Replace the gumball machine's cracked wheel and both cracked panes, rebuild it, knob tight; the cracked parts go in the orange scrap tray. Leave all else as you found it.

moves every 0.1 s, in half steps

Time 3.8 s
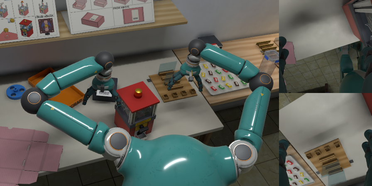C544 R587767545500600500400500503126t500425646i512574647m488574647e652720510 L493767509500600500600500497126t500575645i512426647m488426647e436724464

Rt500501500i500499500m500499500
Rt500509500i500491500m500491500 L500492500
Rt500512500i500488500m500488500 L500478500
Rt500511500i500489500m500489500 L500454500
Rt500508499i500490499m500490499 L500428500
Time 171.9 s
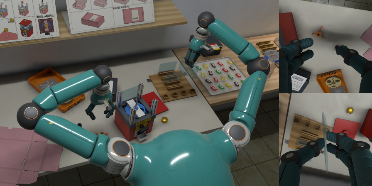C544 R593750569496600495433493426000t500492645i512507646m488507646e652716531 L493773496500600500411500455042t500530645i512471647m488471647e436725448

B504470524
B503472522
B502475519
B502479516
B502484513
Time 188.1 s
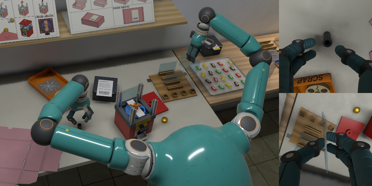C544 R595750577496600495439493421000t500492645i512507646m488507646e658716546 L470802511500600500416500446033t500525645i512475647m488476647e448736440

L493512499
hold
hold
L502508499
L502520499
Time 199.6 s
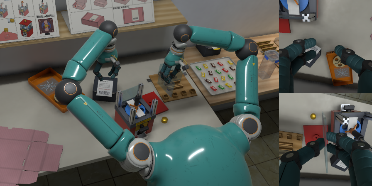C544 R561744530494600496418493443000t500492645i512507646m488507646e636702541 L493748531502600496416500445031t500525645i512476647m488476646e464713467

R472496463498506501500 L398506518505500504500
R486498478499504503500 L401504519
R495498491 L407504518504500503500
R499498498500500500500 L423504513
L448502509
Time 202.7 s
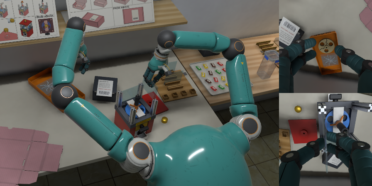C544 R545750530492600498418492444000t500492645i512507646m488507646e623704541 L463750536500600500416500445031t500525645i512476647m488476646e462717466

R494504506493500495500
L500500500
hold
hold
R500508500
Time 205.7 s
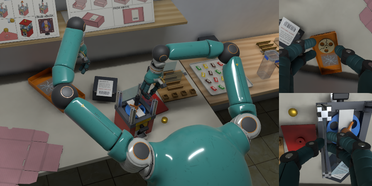C544 R544770530493600496418492444001t500490646i512509647m488508647e621713546 L463750536500600500416500445031t500525645i512476647m488476646e462717466

Rt500494500i500506500m500506500
hold
hold
R502488499m500502500
R502474499
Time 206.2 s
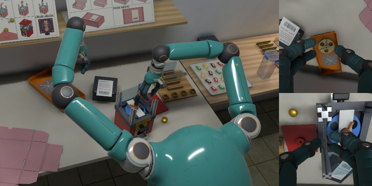C544 R545769530493600496418492444013t500484646i512515647m488514647e621712546 L463750536500600500416500445031t500525645i512476647m488476646e462717466

R504460503
R506452506
R511456517500508500500e513478490
R517470530500518500500
R521490541500526500500
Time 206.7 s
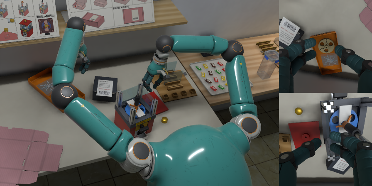C544 R546759533493600496415492447013t500484646i512515647m488515647e625708544 L463750536500600500416500445031t500525645i512476647m488476646e462717466

R525508548500532500500
R525516553500536500500
R525518553500536500500
R524520551500534500500
R524522551500534500500e527504503
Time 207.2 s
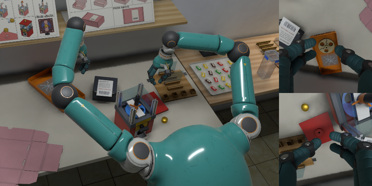C544 R554762548492600499403492479013t500484646i512515647m488515647e632711546 L463750536500600500416500445031t500525645i512476647m488476646e462717466

R525522553501536502500
R524520551501536502500
R524524551500536500500
R524524551500536500500
R524522551500534500500
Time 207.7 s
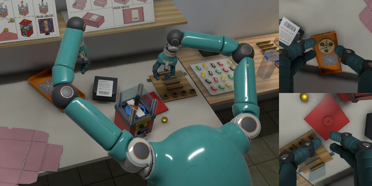C544 R560769562491600502401491513013t500484646i512515647m488515647e639713548 L463750536500600500416500445031t500525645i512476647m488476646e462717466

R523522549500534500500
R523524549503534501500
R524524551503536501500e513506502
R523524549500536500500e508506502
R521522550500536500500e506510503
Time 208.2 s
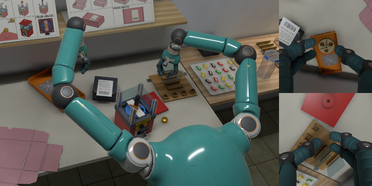C544 R567775576492600505411491545013t500484646i512515647m488515647e642716549 L463750536500600500416500445031t500525645i512476647m488476646e462717466

R524526551500536500500e505512504
R524524551500534500500
R523524549501534502500
R523524549501536502500
R523524549500536500500
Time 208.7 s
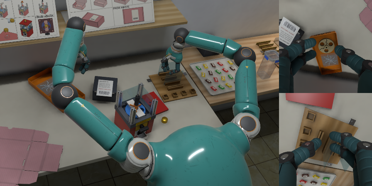C544 R574782590493600507431490572013t500484646i512515647m488515647e643720550 L463750536500600500416500445031t500525645i512476647m488476646e462717466

R521524550500534500500
R521526550500534500500
R522524547500534500500
R519520538502528499500e490506503
R512512525503518501500
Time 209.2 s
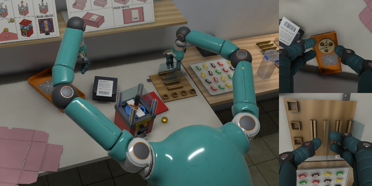C544 R579788602496600508455491589013t500484646i512515647m488515647e640724552 L463750536500600500416500445031t500525645i512476647m488476646e462717466

R505506513501508502500
hold
hold
R499498498
hold
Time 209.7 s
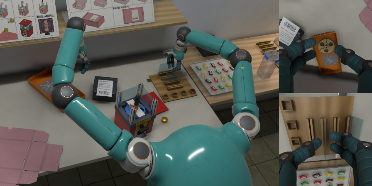C544 R580789604496599509460490591013t500484646i512515647m488515647e640724552 L463750536500600500416500445031t500525645i512476647m488476646e462717466

hold
R504512503500502500500
R507526505500504500500
R508540507
R506546506500502500500
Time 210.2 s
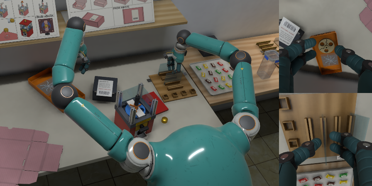C544 R582795605496600509462490592013t500484646i512515647m488515647e641727553 L463750536500600500416500445031t500525645i512476647m488476646e462717466

R504544503
R501532502
R500516500
R498504501
hold
hold
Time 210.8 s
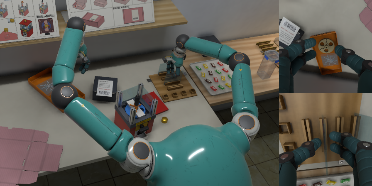C544 R582801605496599509463490592013t500484646i512515647m488515647e641730554 L463750536500600500416500445031t500525645i512476647m488476646e462717466

Rt500504500i500496500m500496500
Rt500505500i500495500m500495500
Rt500505500i500495500
Rt500505500i500495500m500495500
Rt500505500i500495500m500495500
Rt500505500i500495500m500495500
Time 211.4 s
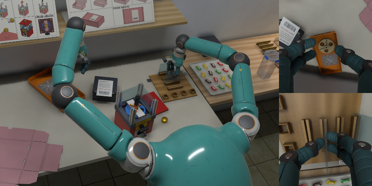C544 R582801605496599509463490592002t500490646i512509647m488509647e641730554 L463750536500600500416500445031t500525645i512476647m488476646e462717466

Rt500501499i500499499m500499499
Rt500507496i500495497m500495497
Rt500513493i500490495m500491495
Rt500516491i500488494m500488494
Rt500515492m500489495
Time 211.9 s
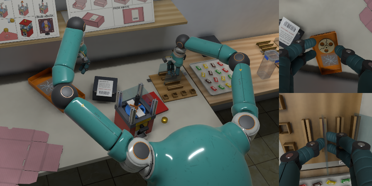C544 R582801605496599509463490592000t500493645i512507646m488508646e641730554 L463750536500600500416500445031t500525645i512476647m488476646e462717466

hold
Rt500514493m500489495
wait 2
R500490500
R500478500
R500466500
R500458496500498500500e501476493
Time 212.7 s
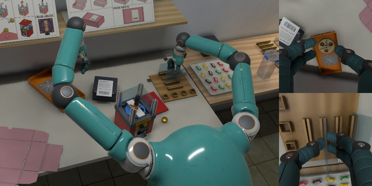C544 R582798605496599509463490592000t500493645i512507646m488508646e641729553 L463750536500600500416500445031t500525645i512476647m488476646e462717466

R495448475500490500500e509468491
R490440453499480498500e516462487
R485434435499470498500
R481438424500466500500
R479438418500464500500
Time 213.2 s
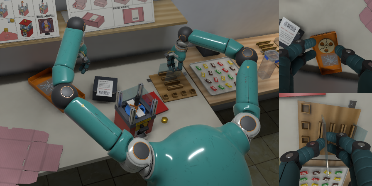C544 R578781592494599508444490582000t500493645i512507646m488508646e646719550 L463750536500600500416500445031t500525645i512476647m488476646e462717466

R481440417499464498500
R480442415499464498500e508464482
R480442415499464498500
R482444414499464498500
R481448412499464498500
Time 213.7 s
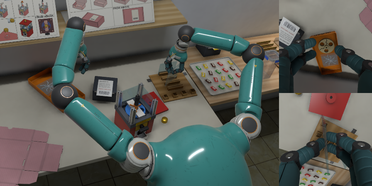C544 R573765568493600506419491559000t500493645i512507646m488508646e648710545 L463750536500600500416500445031t500525645i512476647m488476646e462717466

R479450409498464501500
R477452410498464501500e489470483
R477454410499464498500
R474454409499464498500
R471458406499464498500
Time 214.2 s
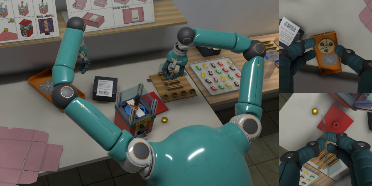C544 R566751543492600504404491528000t500493645i512507646m488508646e645703541 L463750536500600500416500445031t500525645i512476647m488476646e462717466

R471460406499464498500e460486495
R466464407497464499500e454490496
R462468411497464499500
R455472411500464500500
R447474413500464500500
